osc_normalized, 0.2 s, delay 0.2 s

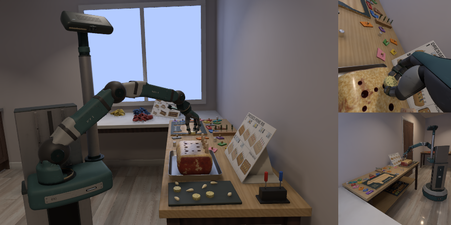R -34 727 191, 0 -1 -100, -11 99 -1, 25, tips 15 26 124, 23 66 125, 6 66 125. Base. Camera 1061 -60 559, -85 49 -19, 51 86 -3

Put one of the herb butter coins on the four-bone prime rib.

[-0.013, 0.002, -0.063, 0.003, 0.002, 0.004, 0.79, 0.000, 0.000, 0.000, 0.000, 0.000, 0.000, 0.000, 0.000, 0.000, 0.000, 0.000, 0.000]
